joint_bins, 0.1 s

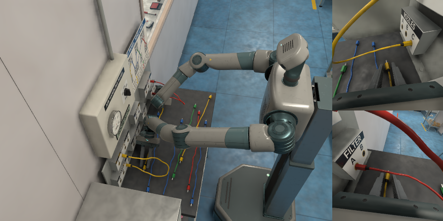R joints 79 11 -125 55 71 -88 -36, 715 -309 18, 2 -71 -71, -100 -3 0, 30. L joints 74 1 -116 46 67 -95 -38, 713 213 19, 1 71 -71, 100 -2 -1, 30. Torso joints 786. Base. Camera 325 1038 1515, 18 -63 -75, -97 -23 -4

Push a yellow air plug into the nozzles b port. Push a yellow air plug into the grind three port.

128 128 128 128 128 128 128 59 128 128 128 128 128 128 128 59 128 128 128 128
